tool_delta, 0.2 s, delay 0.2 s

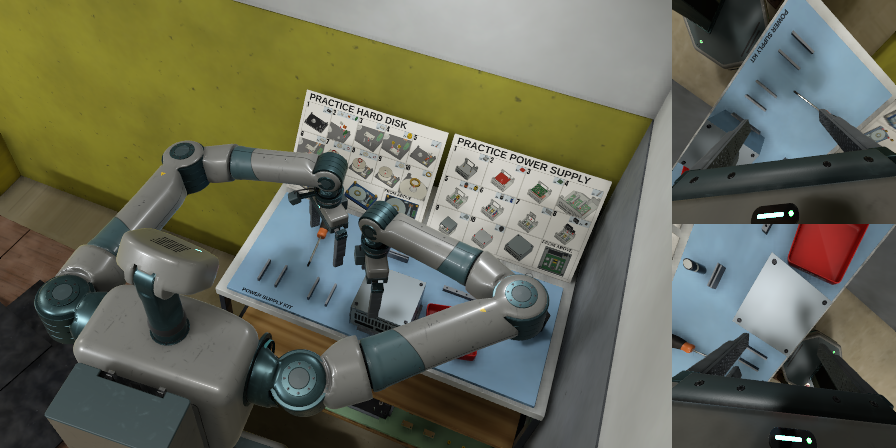R 132 1349 886, 0 100 0, 8 0 -100, 128. L 25 1349 1027, -1 100 0, -43 0 90, 128. Base. Camera 1496, 3 78 63, 100 -4 0

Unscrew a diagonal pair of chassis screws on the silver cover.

R500500500500500500500 L500500500500500500500 B534492398
